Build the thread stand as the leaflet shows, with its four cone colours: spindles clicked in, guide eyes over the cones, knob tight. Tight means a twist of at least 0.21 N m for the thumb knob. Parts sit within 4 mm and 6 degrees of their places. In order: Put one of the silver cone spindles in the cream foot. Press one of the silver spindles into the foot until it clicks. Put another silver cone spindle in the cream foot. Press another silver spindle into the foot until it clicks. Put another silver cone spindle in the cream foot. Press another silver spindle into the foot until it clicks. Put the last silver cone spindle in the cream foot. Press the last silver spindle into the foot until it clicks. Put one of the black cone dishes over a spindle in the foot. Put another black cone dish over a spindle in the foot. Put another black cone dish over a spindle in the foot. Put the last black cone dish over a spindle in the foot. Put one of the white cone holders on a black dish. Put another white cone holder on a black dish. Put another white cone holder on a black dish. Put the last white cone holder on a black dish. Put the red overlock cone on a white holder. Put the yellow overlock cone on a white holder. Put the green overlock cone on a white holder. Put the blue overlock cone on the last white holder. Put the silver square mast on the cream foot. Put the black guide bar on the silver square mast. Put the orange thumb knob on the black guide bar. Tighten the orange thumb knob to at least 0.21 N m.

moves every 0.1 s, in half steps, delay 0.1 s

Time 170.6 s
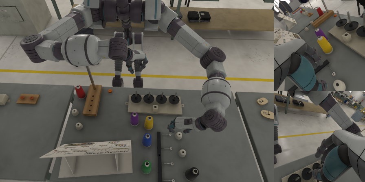C555 R499685418500600500579500561033t521531653i534585655m509584655e374650420 L564741343499600502599502486047t521476653i534408655m509408655e615691441

L522526400497464497500
L523522405497466497500
L524520422497474497500
L523514444497484497500
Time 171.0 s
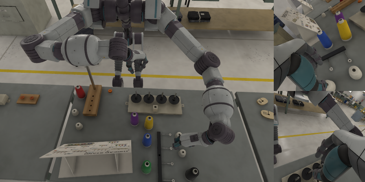C555 R499685417500600500579500561033t521531653i534585655m509584655e374650420 L569746324499600502600501510047t521476653i534408655m509408655e604691431

L517506472
L507502490
L502502499498498499500
hold
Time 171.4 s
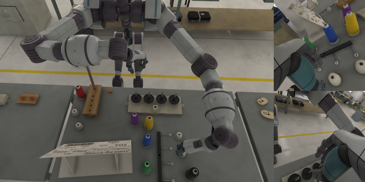C555 R499685418500600500579500561033t521531653i534585655m509584655e374650420 L571747320499600501599501513047t521476653i534408655m509408655e601690429

L499506502
L498526508
L500548515498500499500e514518517
L500560519
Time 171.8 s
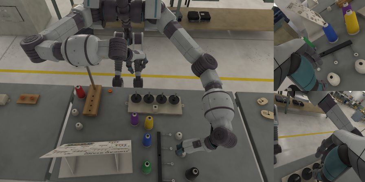C555 R499685417500600500579500561033t521531653i534585655m509584655e374650420 L571752322500600500599500513047t521476653i534408655m509408655e602693431

L500558519498500499500
L500560513
L499554504
L498540499
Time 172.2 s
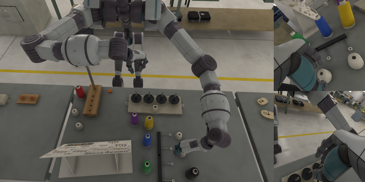C555 R499685418500600500579500561033t521531653i534585655m509584655e374650420 L571764325500600499599500513047t521476653i534408655m509408655e603698433

L500524500
L500510500
hold
hold
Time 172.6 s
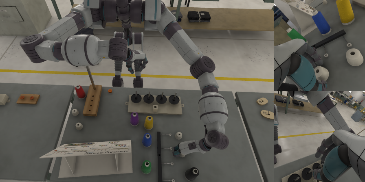C555 R499685418500600500579500561033t521531653i534585655m509584655e374650420 L571767325500600499599500513047t521476653i534408655m509408655e602699433

hold
Lt500498500i500502500m500502500
Lt500495500i500505500m500506500
hold
Lt500496500i500505500m500506500
Lt500497500i500505500m500506500
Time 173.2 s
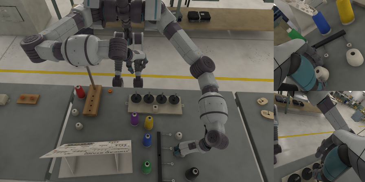C555 R499685418500600500579500561033t521531653i534585655m509584655e374650420 L571767324500600499599500513038t521471653i534413655m509414655e602699433

Lt500497500i500505500m500506500
Lt500501500i500505500m500502499
Lt499500500i500501500m500502499
Lt500496499i500501499m500503499
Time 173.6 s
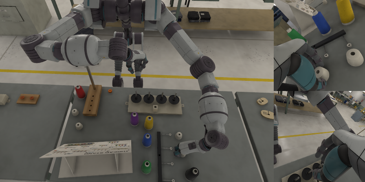C555 R499685418500600500579500561033t521531653i534585655m509584655e374650420 L571767324500600499599500513033t521471653i534418655m509418655e602699433

Lt501491498i499502499m500504499
Lt501489498i499503499m500504499
hold
Li500504499m500505498
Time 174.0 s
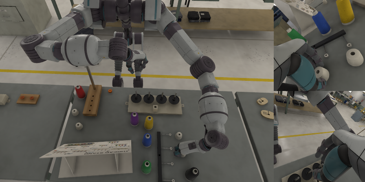C555 R499685418500600500579500561033t521531653i534585655m509584655e374650420 L571767324500600499599500513031t522469653i533418654m509419655e602699433

hold
hold
L500478500500504500500
L502452501500508500500
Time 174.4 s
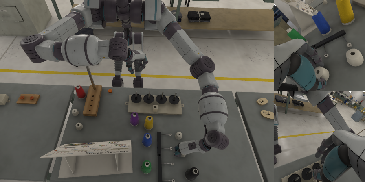C555 R499685417500600500579500561033t521531653i534585655m509584655e374650420 L571767325500600499599500513031t522469653i534418654m509419654e602699433

L504422501500518500500e501460484
L506408502501530498500e490448472
L512394502501536498500e481442465
L517396507502538499500e478442468
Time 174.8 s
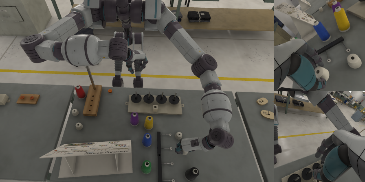C555 R499685418500600500579500561033t521531653i534585655m509584655e374650420 L572751325500600499600500497031t522469653i534418654m509419654e601690429

L525402522502538499500e493448481
L523414541502538499500e512460502
L507438567502536499500e539482524
L484460587502538501500e553500546
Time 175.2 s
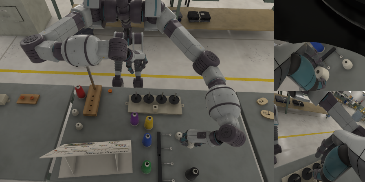C555 R499685417500600500579500561033t521531653i534585655m509584655e374650420 L576731331500600498596499471031t522469653i534418654m509419654e604682429

L467482601502538499500e556512551
L459486600502538499500e547512546
L455492599504538501500e539514543
L453494599504538501500e534508538
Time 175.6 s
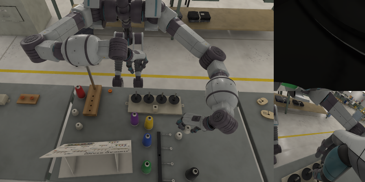C555 R499685418500600500579500561033t521531653i534585655m509584655e374650420 L569727351502600498584497446031t522469653i534418654m509419654e615684440

L452496600504538501500e529508534
L451496598504538501500e526502531
L453498599504536501500e527484527
L454500601506536502500e526482525
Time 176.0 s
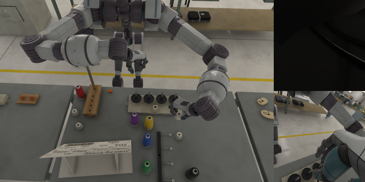C555 R499685418500600500579500561033t521531653i534585655m509584655e374650420 L560725371501600498567497425031t522469653i534418654m509419654e622683447

L454500601504538501500e520492523
L454502601504538501500e513504519
L458504602504538501500e515500519
L465506602504538501500e518484518
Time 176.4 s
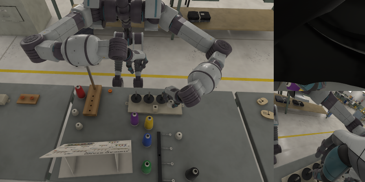C555 R499685417500600500579500561033t521531653i534585655m509584655e374650420 L551725392501600498545498410031t522469653i534418654m509419654e626682452

L473514603504536501500e519482520
L483520595504534501500e518494524
L491530577504530501500
L497530551502522501500
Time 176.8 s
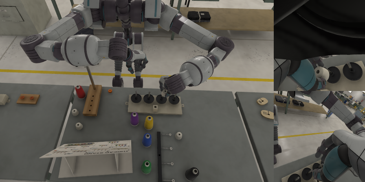C555 R499685418500600500579500561033t521531653i534585655m509584655e374650420 L546728412501600499520499402031t522469653i534418654m509419654e630681456

L498522527502512501500
hold
hold
L500500500502500501500
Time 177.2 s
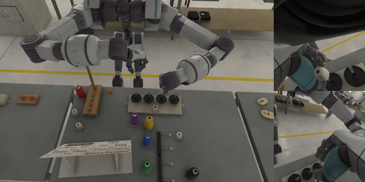C555 R499685417500600500579500561033t521531653i534585655m509584655e374650420 L546732417500600499513499401031t522469653i534418654m509419654e630682457

hold
L498504501
L497506503
L497510503
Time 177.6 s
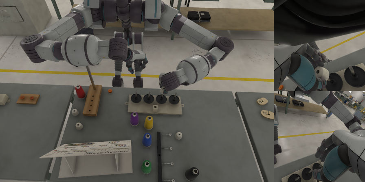C555 R499685418500600500579500561033t521531653i534585655m509584655e374650420 L545733417500600500513500401031t522469653i534418654m509419654e630682457

L498510499
L500512500m499504499
L500510500
L500510500
